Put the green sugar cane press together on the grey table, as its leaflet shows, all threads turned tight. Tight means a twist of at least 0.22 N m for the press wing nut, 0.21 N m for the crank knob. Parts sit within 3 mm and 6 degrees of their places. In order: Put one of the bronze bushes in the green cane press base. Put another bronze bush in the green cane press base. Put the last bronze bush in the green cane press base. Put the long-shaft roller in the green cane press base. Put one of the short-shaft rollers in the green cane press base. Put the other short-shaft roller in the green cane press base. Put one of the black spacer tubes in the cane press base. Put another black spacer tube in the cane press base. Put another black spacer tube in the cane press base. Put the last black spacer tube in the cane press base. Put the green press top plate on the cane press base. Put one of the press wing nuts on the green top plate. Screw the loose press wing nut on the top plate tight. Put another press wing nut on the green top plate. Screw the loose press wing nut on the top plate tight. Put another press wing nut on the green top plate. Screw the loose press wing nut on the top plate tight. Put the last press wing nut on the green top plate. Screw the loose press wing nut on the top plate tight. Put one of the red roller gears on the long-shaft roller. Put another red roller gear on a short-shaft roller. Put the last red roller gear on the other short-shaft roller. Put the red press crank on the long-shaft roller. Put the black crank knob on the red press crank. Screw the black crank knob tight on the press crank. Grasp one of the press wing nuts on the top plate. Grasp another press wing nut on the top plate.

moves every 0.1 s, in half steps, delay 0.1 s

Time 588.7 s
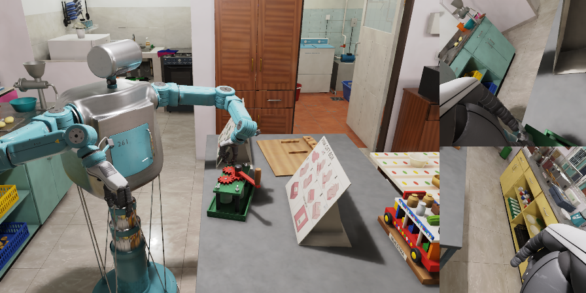C524 R427639458500600500578500438041t515508624i515585626m506543574e336607471 L509678607500600500576500435011t520471624i515435626m506456575e505617652

L499500498500478500500t481503498i501500499
L499498498498456501500t480504498
L498484499498464501500t482504498i501499499
L499464496t484504498
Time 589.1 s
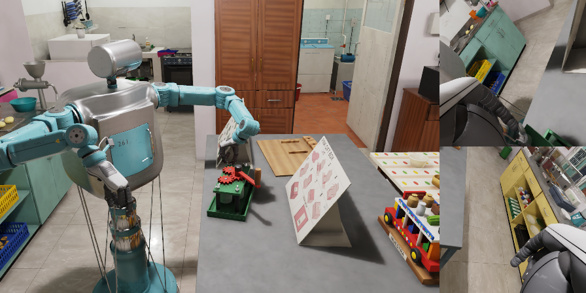C524 R427639458500600500578500438041t515508624i515585626m506543574e336607471 L509678607500600500586500450012t515472624i515435625m506456575e505617655

L507448496500496500500t490501498i501499499
L520444505500492500500t508500501i499498500
L532450512500480500500t514499502i499498501
L539458514500470500500t513503502i499494501
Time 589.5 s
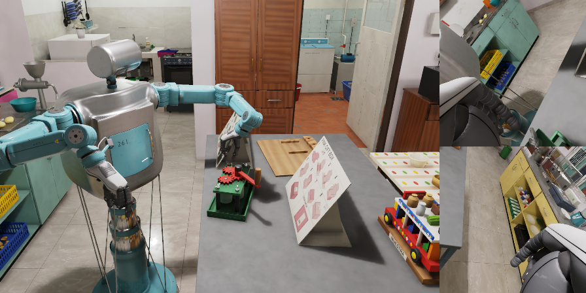C524 R427639457500600500578500438041t515508624i515585626m506543574e336607471 L511669607500600499591500458017t502476622i516433624m506456575e505614656

L543464513500466500500t508509501i500490501
L545466512500466500500t503514500i500485500e501480504
L545464512502458499500t501512500
L545464512499448498500
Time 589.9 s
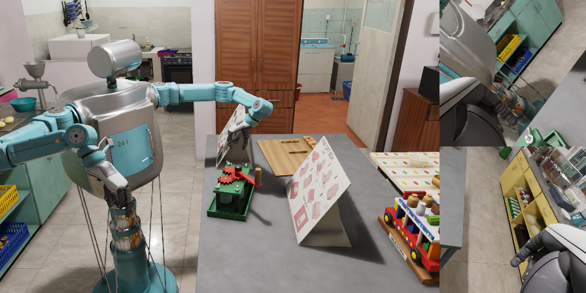C524 R427639458500600500578500438041t515508624i515585626m506543574e336607471 L520660610500600499598500481029t515483624i515423626m506456575e504611658

L545464512499444498500
L545466512500444500500
L545466512500444500500
L543464513500444500500
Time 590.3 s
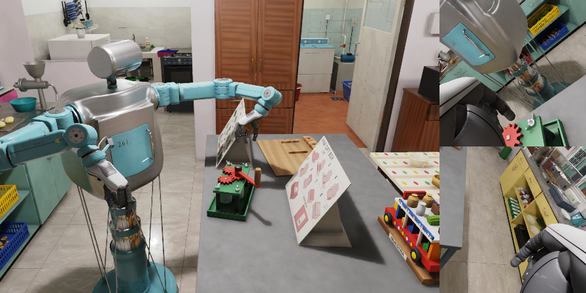C524 R427639458500600500578500438041t515508624i515585626m506543574e336607471 L530652612500600499598500521039t515491624i515416625m506456575e504608661

L543464513500444500500
L545466512500446500500
L545466512499446498500e497482511
L542466511499448498500e497480511
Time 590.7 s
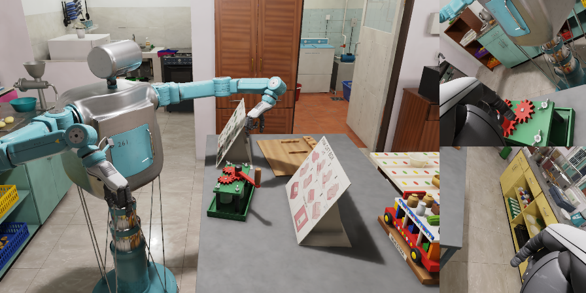C524 R427639458500600500578500438041t515508624i515585626m506543574e336608471 L539645615500600500581500559040t515491624i515416625m506456575e503606663

L536470511500454500500
L529478509500462500500
L521484507500474500500
L512490505500484500500
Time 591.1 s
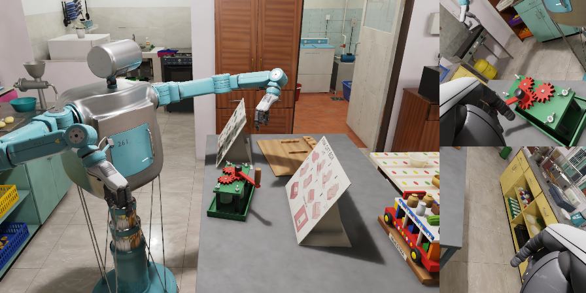C524 R427639458500600500578500438041t515508624i515585626m506543574e336607471 L547638618500600500556500583040t515491624i515416625m506456575e502603665

L506494500
L502498499
hold
hold
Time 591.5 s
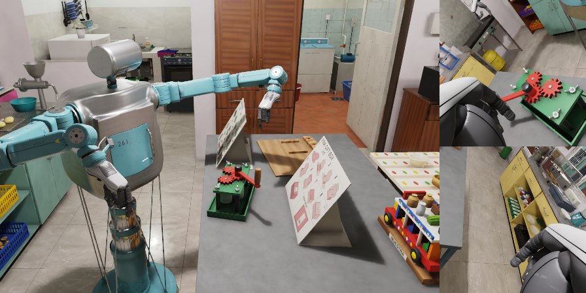C524 R427639458500600500578500438041t515508624i515585626m506543574e336607471 L549637618500600500549500587040t515491624i515416625m506456575e502603665

hold
hold
hold
hold
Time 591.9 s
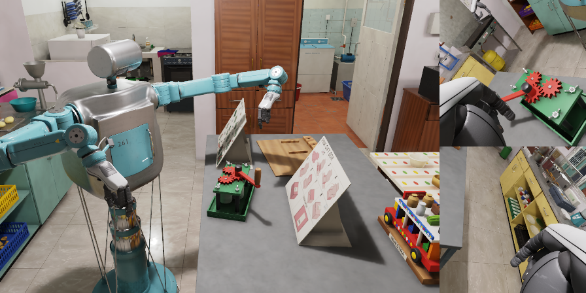C524 R427639458500600500578500438041t515508624i515585626m506543574e336607471 L549637618500600500550500587040t515491624i515416625m506456575e502603665

hold
hold
hold
hold
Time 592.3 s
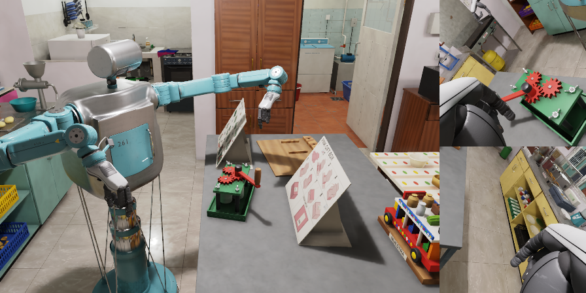C524 R427639458500600500578500438041t515508624i515585626m506543574e336607471 L549637618500600500550500587040t515491624i515416625m506456575e502603665

done
